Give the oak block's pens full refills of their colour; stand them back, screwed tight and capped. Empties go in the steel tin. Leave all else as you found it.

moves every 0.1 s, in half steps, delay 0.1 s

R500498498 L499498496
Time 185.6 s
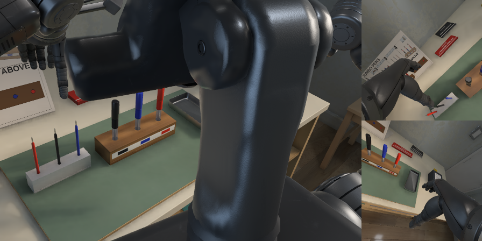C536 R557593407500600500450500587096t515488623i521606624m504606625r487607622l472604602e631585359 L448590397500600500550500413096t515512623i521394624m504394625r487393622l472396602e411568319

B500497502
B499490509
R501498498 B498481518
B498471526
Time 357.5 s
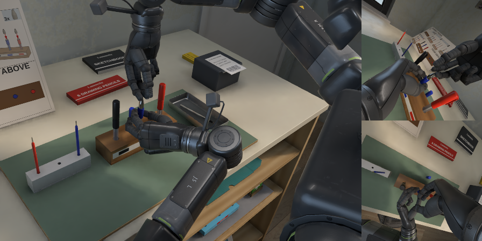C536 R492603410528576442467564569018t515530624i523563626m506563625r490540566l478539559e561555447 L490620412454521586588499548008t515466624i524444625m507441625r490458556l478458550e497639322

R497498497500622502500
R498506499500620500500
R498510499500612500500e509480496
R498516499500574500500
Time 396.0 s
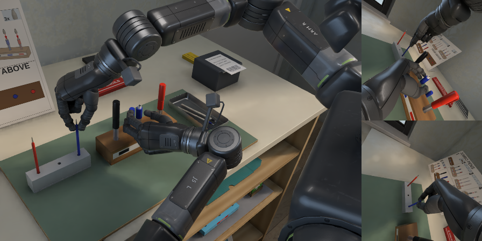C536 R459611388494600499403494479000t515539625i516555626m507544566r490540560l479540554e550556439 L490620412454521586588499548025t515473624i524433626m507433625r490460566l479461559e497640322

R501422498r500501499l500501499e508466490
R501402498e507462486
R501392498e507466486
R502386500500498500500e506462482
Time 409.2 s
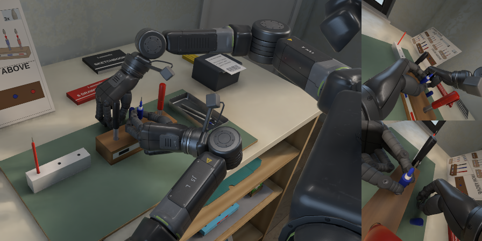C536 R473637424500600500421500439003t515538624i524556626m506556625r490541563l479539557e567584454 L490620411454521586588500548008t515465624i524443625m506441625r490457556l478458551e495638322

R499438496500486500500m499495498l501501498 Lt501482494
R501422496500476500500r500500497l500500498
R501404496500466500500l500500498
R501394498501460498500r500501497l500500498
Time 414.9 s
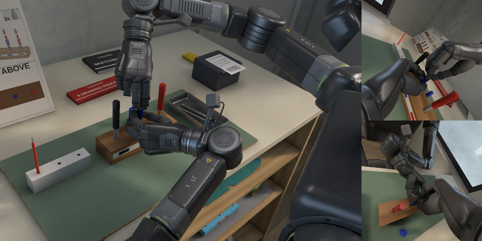C536 R489611412500600500495500400000t516539624i525555626m505553625r490543556l478542551e560575451 L490620411454521586588499548008t514465624i524443625m506441625r490457556l478458551e495638322

R501498498500600500500
R501498496500600500500
R501500496500600500500
R501498496500600502500
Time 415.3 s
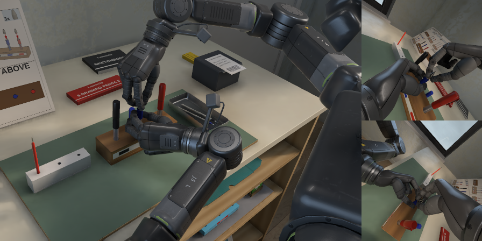C536 R490611412501600501426501432000t516539624i525555626m505553625r490543556l478542551e578572458 L490620411454521586588499548008t514465624i524442626m506441625r490457556l478458551e495638322

R501498496500600502500
R501498496498600500500
R499498496498600500500
R497500497500602500500
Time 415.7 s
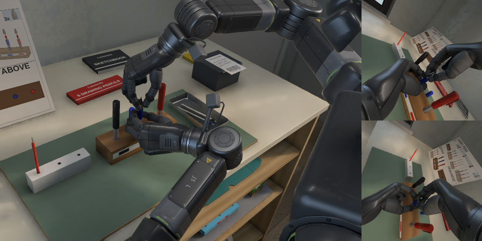C536 R490611412501600500401501487000t516539624i525555626m505553625r490543556l478542551e580567457 L490620411454521586588499548008t514465624i524442625m506441625r490457556l478458551e495638322

R497498497502602501500
R500498498502602500500
R500498498500600500500
R500500498500600500500
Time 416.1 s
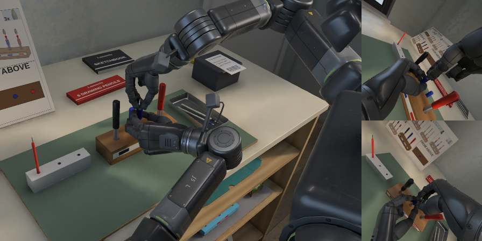C536 R490611412500600500416500554001t516539624i525555626m505553625r490543556l478542551e569561452 L490620411454521586588499548008t514465624i524442626m506441625r490457556l478458551e495638322

R500500498502602500500 Lt502482493
R500498498501602498500
R500498498501602498500
R500500498500600498500
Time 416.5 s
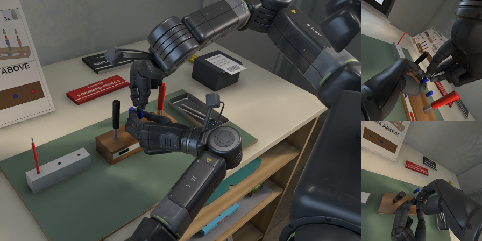C536 R490611412499600500471500596001t516538624i524555626m505553625r490543556l478542551e553559443 L490620412454521586588499548009t514465624i524442626m506441625r490457556l478458551e495638322

R501500498500602498500
R501500498500602498500
R501498498500584498500
R501498498500546498500
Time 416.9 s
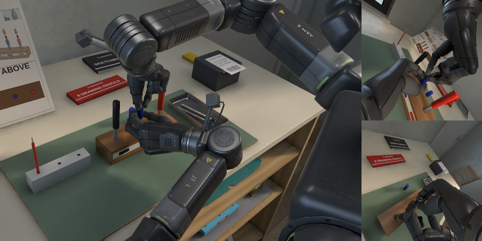C536 R489611412499600500540500592000t516538624i524555625m505553624r490543556l478542551e543555432 L490620412454521586588499547009t514465624i524442625m506441625r490457556l478458551e495638322

hold
hold
hold
R501500498e500484490
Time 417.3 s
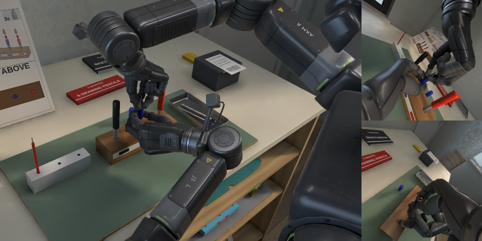C536 R489611412500600501558500582000t516538624i524555625m505553625r490543556l478542551e541553429 L490620412454521586588499547009t514465624i524443625m506441625r490457556l478458551e495638322

R501498498500502500500t500507498i498497499m501500499r500499501l501499501e501480489
R501486498t500499499i500503499m501505500r500498504l501497503e502472485
R501472498t500493500i501508500m501509501r500499506l501498507e508464483
R501464498t500492500i500507500m500509501r500499505l500499504e510460481
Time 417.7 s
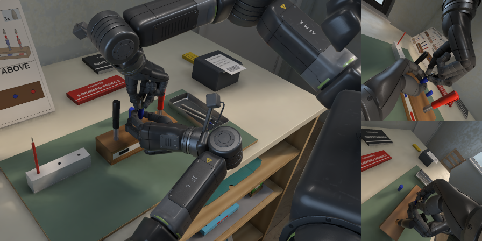C536 R490611412500600500558500581003t515538624i524556626m506555624r490542558l479541552e542549427 L490620412454521586588499547008t514465624i524443625m506441625r490457556l478458551e495638322

R501464498498492500500t500493500i499506500l500500503e514456480
R501474498488454503500t500497500i499502500r500500502l500500502e535454501
R501484498481410507500r500500502l501499502e566450527
R504492499477386506500r500500502l500500502e580472554
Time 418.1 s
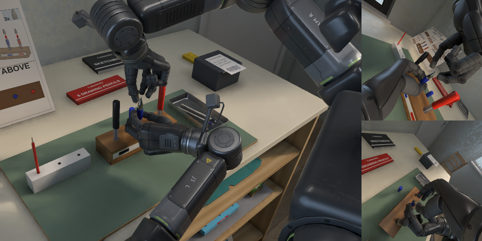C536 R489605412499600497548503588019t515530624i524563625m506564625r490541563l478539557e546540424 L490620411454521586588499548008t514465624i524443625m506441625r490457556l478458551e495638322

R503494497476380502500r500500502e577512578
R503496497474380496500l500500501
R501498498475380492500r500499501
R502498500478380487500e543550555
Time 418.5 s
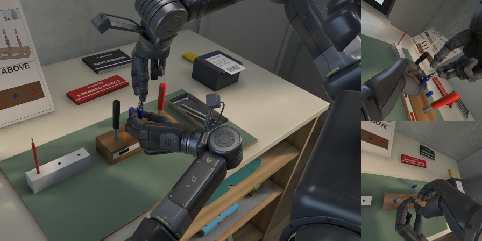C536 R490604411507598481469520593019t515530624i524563625m506564626r490541565l478539559e561540438 L490620411453521586588499548008t514465624i524443625m506441625r490457556l478458551e495638322

R503498497483380484500
R502496500487380481500
R502496500490380478500e480540509
R502496501496380474500
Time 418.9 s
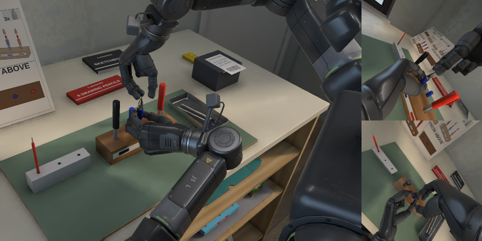C536 R492603411534593486415536537019t515530624i524563625m506564626r490540566l478539560e566549447 L490620411454521586588499548008t514465624i524443625m506441625r490457556l478458551e495638322

R502496500502380475500e454518483
R500496500507380478500
R498494500511378479500e451504469
R498496500516380482500e457494468
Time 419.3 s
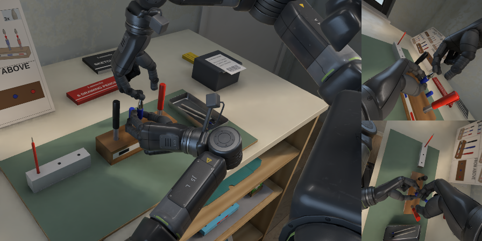C536 R492602413547586522423552464019t515530624i524563625m506564626r490540566l478539560e558554444 L490620411453521586588499548008t514465624i524443625m506441625r490457556l478458551e495638322

R498494499519380485500
R497494497513380493500
R497498497505380497500e499510504
R498498499500380500500
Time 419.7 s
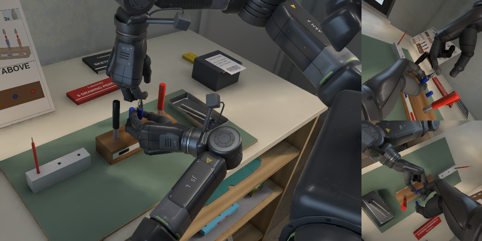C536 R490602415518577561478564426019t515530624i524563625m506564626r490540566l478539560e551554439 L490620411454521586588499548008t514465624i524443625m506441625r490457556l478458551e495638322

R498498499500380500500e517514518
R499498496500380500500
R499500496500380500500e522516521 Lt500482494
R499510494500380500500
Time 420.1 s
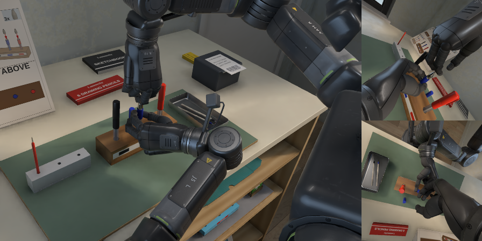C536 R488602415466577554541564435019t515530624i524563625m506564626r490540566l478539560e554557443 L490620411454521586588499548008t514465624i524443625m506441625r490457556l478458551e495638322

R499520494500388500500
R499524496500426500500
R500520498500478500500
R500510498502540500500e490494492
